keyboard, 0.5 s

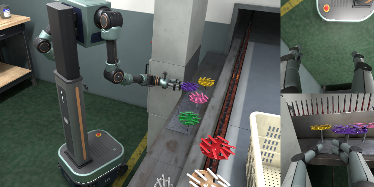R 300 839 1508, 95 0 -30, -30 0 -95, 22, tips 0 -20 146, 12 19 147, -12 19 147. L -480 1095 1822, 3 99 12, -77 10 -63, 126, tips 0 75 146, 12 -74 147, -12 -74 147. Base. Camera 1714, 1 52 86, 100 -3 0

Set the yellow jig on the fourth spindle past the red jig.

R> d20 s3 q1
